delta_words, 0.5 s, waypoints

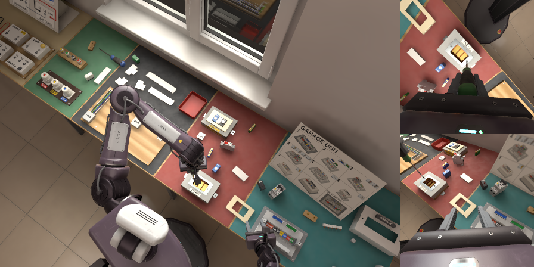R 234 1341 146, -8 70 71, 99 0 11, 50. L -25 1318 369, -2 100 0, -99 -2 -11, 29. Base. Camera 1508, 0 92 38, 100 -1 0

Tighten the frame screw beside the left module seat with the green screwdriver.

R right 0 L left 1 up 6 away 1 ccw 31 close 29 B500500500
